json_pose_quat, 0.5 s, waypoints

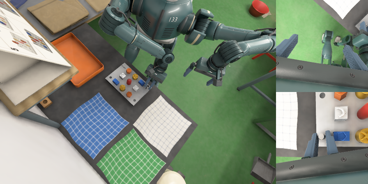R 399 74 54, 49 -11 -86, -23 -97 0, 19. L 356 270 238, 0 0 -100, 0 -100 0, 110. Base. Camera 769 12 800, -39 2 -92, -33 93 16
{"right": {"position": [0.399, 0.074, 0.054], "rotation": [0.028, 0.959, -0.113, 0.259], "gripper": 0.019}, "left": {"position": [0.356, 0.270, 0.238], "rotation": [0.000, 1.000, 0.000, 0.000], "gripper": 0.110}, "base": [0.000, 0.000, 0.000]}

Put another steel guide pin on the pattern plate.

{"right": {"position": [0.399, 0.074, 0.059], "gripper": 0.025}, "left": {"position": [0.356, 0.270, 0.237]}}
